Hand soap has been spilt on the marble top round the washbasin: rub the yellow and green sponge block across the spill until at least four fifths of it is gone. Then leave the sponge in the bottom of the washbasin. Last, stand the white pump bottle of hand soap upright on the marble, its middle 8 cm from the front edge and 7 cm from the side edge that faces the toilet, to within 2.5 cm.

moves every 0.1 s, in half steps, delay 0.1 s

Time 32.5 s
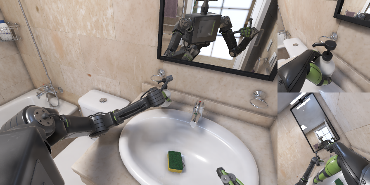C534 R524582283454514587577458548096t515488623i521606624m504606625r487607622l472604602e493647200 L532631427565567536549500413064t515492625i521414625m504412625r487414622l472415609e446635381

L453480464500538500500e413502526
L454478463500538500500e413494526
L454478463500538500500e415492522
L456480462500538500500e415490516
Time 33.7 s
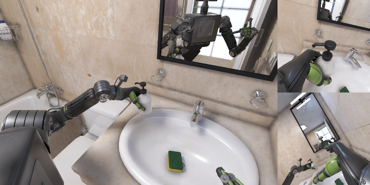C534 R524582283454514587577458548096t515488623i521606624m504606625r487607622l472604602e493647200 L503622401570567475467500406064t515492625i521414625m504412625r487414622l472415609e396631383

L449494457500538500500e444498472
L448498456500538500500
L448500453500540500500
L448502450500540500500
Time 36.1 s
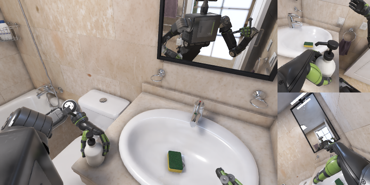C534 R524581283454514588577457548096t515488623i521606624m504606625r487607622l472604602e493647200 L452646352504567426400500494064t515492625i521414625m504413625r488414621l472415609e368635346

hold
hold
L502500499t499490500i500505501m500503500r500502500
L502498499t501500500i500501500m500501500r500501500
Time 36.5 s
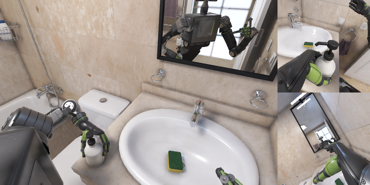C534 R524582283454514588577457548096t515488623i521606624m504606625r487607622l472604602e493647200 L452646352505567426400500494064t515492625i522414625m504413625r488414621l472415609e368635346

Lt500502500i500498500m500498500r500498500l500498500
L500496500t500503500i500496500m500495500r500495500l501498500
L501496502t500510500i500489500m500489500r500490500l500488497
L501496504t500514500i500487500m500488500r500486500l500486495
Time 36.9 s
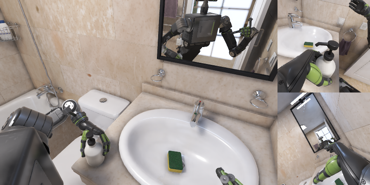C534 R524582283454514588577457548096t515488623i521606624m504606625r487607622l472604602e493647200 L452646353504567426400500494072t515496625i522410626m504409626r488411621l473413609e368635346

L500490516t500510500
L498480531i499497500l500495498
L500468551
L499458565
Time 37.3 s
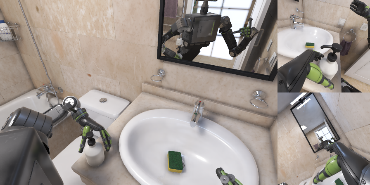C534 R524581283454514588577457548096t515488623i521606624m504606625r487607622l472604602e493647200 L451642359504567426400500494094t515508624i521399626m504399626r488398621l472399604e369634353

L502448572
L504440571
L506438564
L507442553
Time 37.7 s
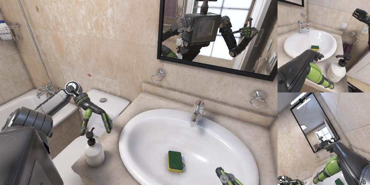C534 R524582283454514588577457548096t515488623i521606624m504606625r487607622l472604602e493647200 L452632373504567426400500494094t515508624i521399626m504399625r488398621l472399604e372630364

L506456537
L506472522
L502486509
hold
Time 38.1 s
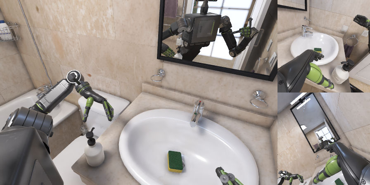C534 R524582283454514588577457548096t515488623i521606624m504606625r487607622l472604602e493647200 L453624381504567426400500494094t515508624i521399626m504399625r488398621l472399604e375625373

hold
L500498497
hold
hold
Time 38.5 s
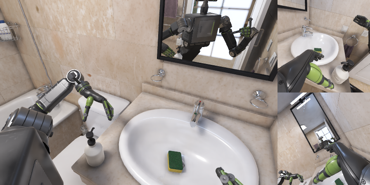C534 R524582283454514588577457548096t515488623i521606624m504606625r487607622l472604602e493647200 L452624381504567426400500494094t515508624i521399626m504399625r488398621l472399604e375625373

L502500499
hold
hold
hold
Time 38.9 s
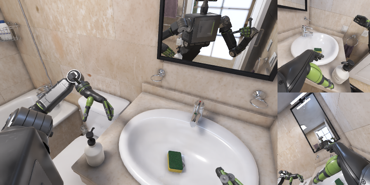C534 R524582283454514588577457548096t515488623i521606624m504606625r487607622l472604602e493647200 L453624381504567426400500494094t515508624i521399626m504399625r488398621l472399604e375625373

hold
hold
hold
hold
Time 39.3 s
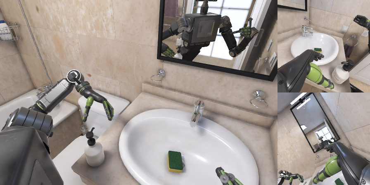C534 R524582283454514588577457548096t515488623i521606624m504606625r487607622l472604602e493647200 L453624381504567426400500494094t515508624i521399626m504399625r488398621l472399604e375625373

hold
hold
hold
hold
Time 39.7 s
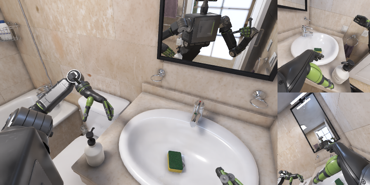C534 R524582283454514588577457548096t515488623i521606624m504606625r487607622l472604602e493647200 L453624381504567426400500494094t515508624i521399626m504399625r488398621l472399604e375625373

hold
hold
hold
hold
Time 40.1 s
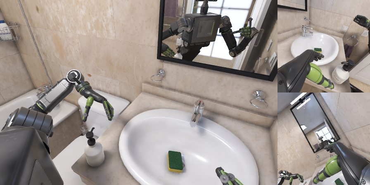C534 R524582283454514588577457548096t515488623i521606624m504606625r487607622l472604602e493647200 L453624381504567426400500494094t515508624i521399626m504399625r488398621l472399604e375625373

done
